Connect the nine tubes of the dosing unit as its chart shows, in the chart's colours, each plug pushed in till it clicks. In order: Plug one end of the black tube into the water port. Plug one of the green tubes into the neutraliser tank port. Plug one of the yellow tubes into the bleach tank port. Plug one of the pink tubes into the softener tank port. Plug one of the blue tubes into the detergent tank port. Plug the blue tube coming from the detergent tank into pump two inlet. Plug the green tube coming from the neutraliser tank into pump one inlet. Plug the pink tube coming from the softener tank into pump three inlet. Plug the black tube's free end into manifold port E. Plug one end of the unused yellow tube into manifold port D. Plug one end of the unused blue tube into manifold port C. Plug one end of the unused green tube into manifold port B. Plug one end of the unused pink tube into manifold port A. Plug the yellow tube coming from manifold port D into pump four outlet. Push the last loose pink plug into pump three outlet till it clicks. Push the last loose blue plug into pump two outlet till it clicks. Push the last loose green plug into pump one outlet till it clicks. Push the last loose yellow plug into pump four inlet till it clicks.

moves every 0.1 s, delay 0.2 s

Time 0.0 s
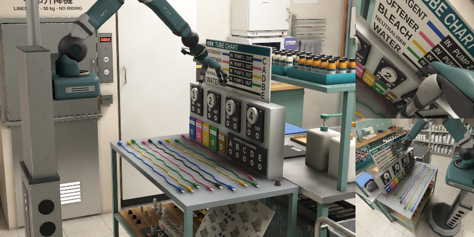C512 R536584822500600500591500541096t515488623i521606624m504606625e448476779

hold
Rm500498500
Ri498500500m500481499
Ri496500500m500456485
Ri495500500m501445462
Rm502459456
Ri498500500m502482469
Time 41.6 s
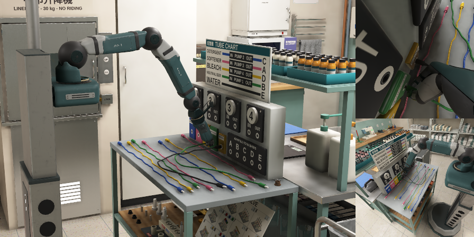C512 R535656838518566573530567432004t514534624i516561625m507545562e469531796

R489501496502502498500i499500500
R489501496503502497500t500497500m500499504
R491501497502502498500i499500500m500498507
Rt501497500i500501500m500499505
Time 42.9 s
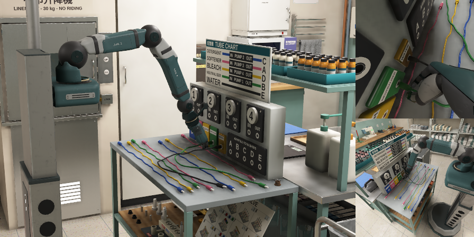C512 R530657837522563575530568434004t515533624i516561625m506543574e469529796

Rt500503500i501495500
Rt500503500
Rt500499500i500499499
Rt501510496i502489495m500500498
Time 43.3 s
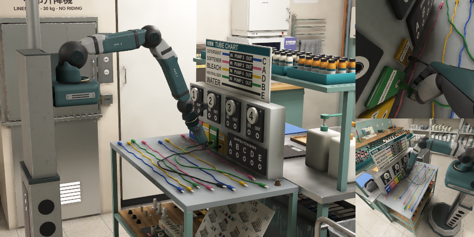C512 R530657837522563575530568434000t515535624i516556626m506543575e469529796

Rt502522491i504478490m501500497
Rt504530486i506471484
Rt504530486i506471484m500500497
Rt504530485i506471483m500500497
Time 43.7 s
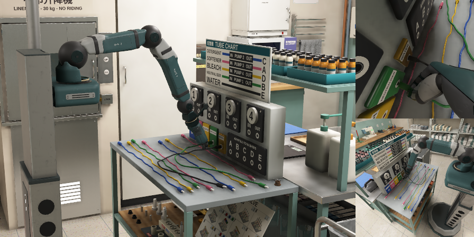C512 R530657837522563575530568434000t515536623i516554625m506543572e469529796

R502499500t504531485i507470483m500500497
R504499501t504532484i507469482m500500497
R506498502m500500497
R507498504i507468482m500500497
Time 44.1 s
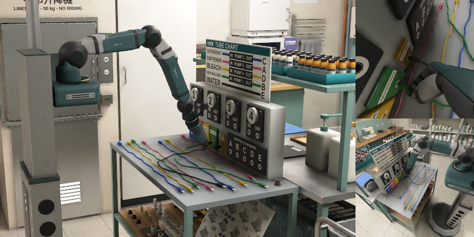C512 R530657836522563575530568434000t515537623i516554625m507544569e469529796

R509497506m500500497
R511497508
R513496508i507467481m500501497
R514495509501500498500
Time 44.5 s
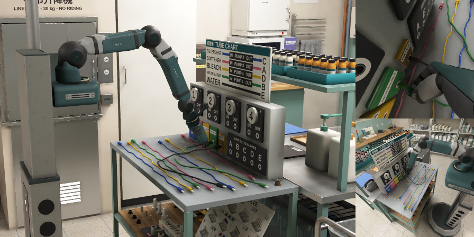C512 R531657837522563574530568433000t513538623i516555625m507544565e469530796

R514495510
R514494511
R515494511
R515494511
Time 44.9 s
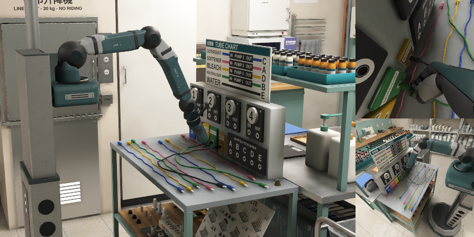C512 R531657837521564574529568433000t512539622i516556626m507545563e469530796

hold
hold
R505498502
R499501497
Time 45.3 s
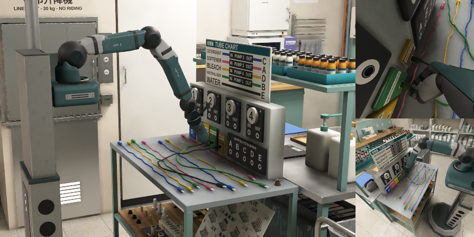C512 R532657838521564574529568433000t512539622i516556626m507545563e469530796

R498501497
hold
hold
hold
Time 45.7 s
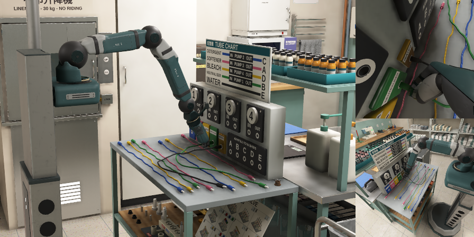C512 R532657837522563575531568434000t514539623i516555625m507545563e469529796

hold
hold
hold
Rt505531484i507466480
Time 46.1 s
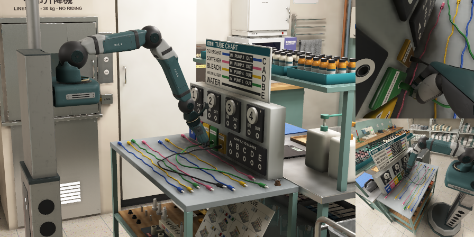C512 R532657837523562575531568434000t514539623i516555625m507545563e469529796

Rt505525489i506472486m500500502
R499500498t503508497i502490495m500500504
R499500497t501493501i499506499m500500507
Rt501490501i499510500m500499509
Rt501490501i499511500
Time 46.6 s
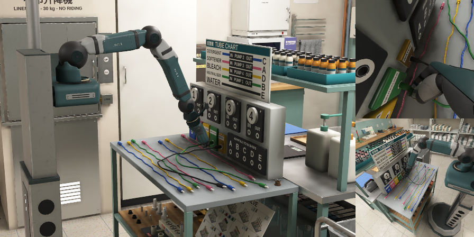C512 R532657837523562575531568434001t515535623i516557624m507544569e469529796

Rt500494501i499507501
Rt500498500i500502500
Rt500501500i500499500
R499495495500501500500i500499500
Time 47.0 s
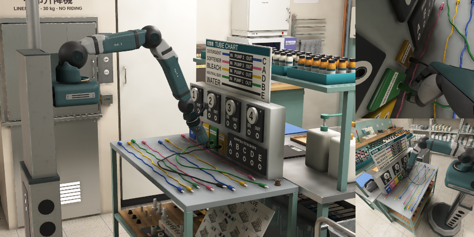C512 R532657837523562575531568434012t515528624i515566625m507544574e469529796

R498488489500502500500
R492483485500502500500
R483481484
R472480491499495498500
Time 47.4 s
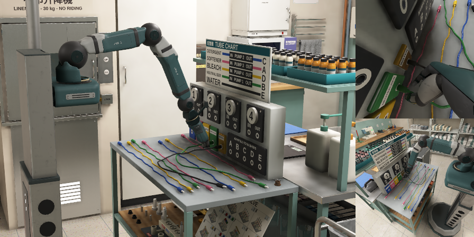C512 R530653833524562574529568433011t515529624i515565625m507544574e469524794

R463480502497487494500
R464486518495477490500
R471493531494470487500
R477498540493467484500
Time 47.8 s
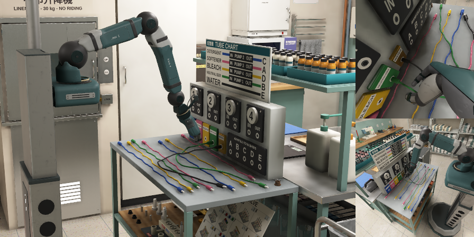C512 R517645833516563576546563438011t515529624i515565625m507544574e464513795

R478500542493467483500
R477500542492467483500
R476499542492468482500
R476499543493469481500
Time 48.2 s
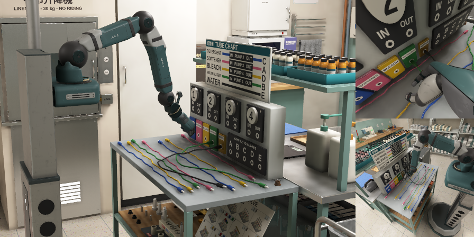C512 R507645849496570571583542463011t515529624i515565625m507544574e459515803

R475500543493469480500
R475504542493471481500
R475510542494474483500
R477518538496480487500
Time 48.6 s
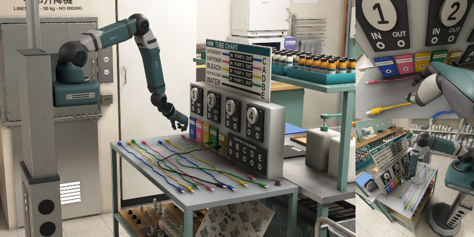C512 R495646867488581558599510506011t515529624i515565625m507544574e454518812

R480524532498486492500
R485523523499492496500
R490518516500495498500
R495510508
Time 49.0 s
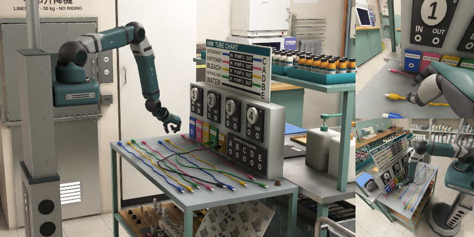C512 R487655879487584552597500525011t515529624i515565625m507544574e449529819

R498504503
hold
hold
R499506504
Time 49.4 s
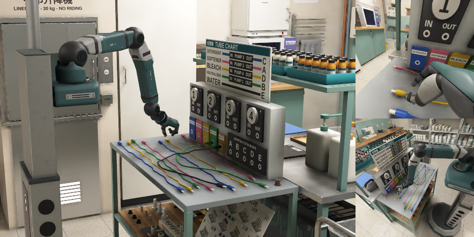C512 R486657881486584553597499526011t515529624i515565625m507544574e449532821

R498513509500499501500
R498517512
R497517512500498500500
R498514509
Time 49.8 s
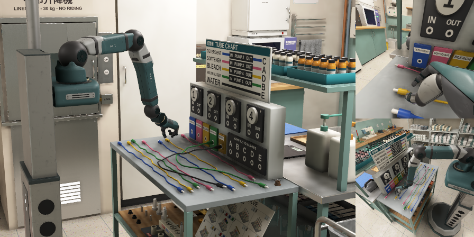C512 R486663884485584552596500527011t515529624i515565625m507544574e448537822

R499509506500499500500
R499507504
R499506504
hold
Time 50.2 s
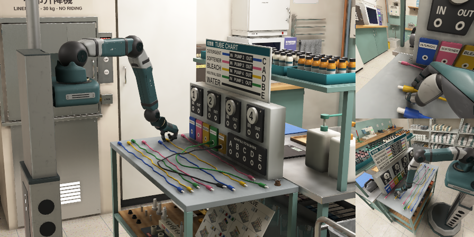C512 R485666887484584552596500528011t516529624i515565625m507544574e447542823

Rt499500500
Rt500505499i501494499m500500499
Rt500511497i501489497m500500497
Rt500517495i502484495
Rt501523491i504479491m500500497
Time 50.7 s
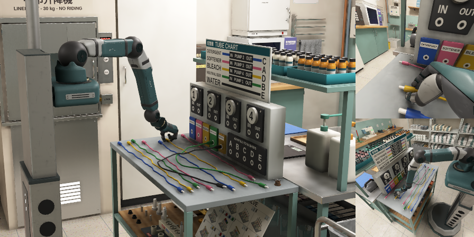C512 R485666888484584552596500529007t517531624i516562625m507544573e447543823

Rt501523491i504478491m500500497
Rt501523491m500500497
R500500500i499478490m500500497
Rm500500497
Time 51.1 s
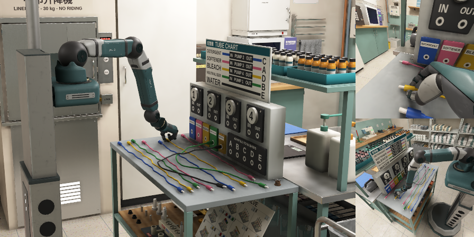C512 R485667888484584552596500529001t517535623i522559624m507544569e447543823

R500499500t502522491m500500497
R500498499
R500496499t502520492i503481492m500500497
R501495500t501513496i502488496m500501498
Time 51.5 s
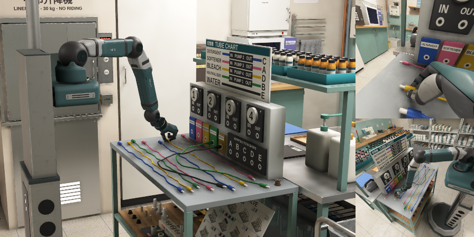C512 R485666888484584552596501529002t517535623i516559624m507544565e447542823

R500496500t501508498i501493498m500501498
R500497500
hold
Rt501511497i502489497
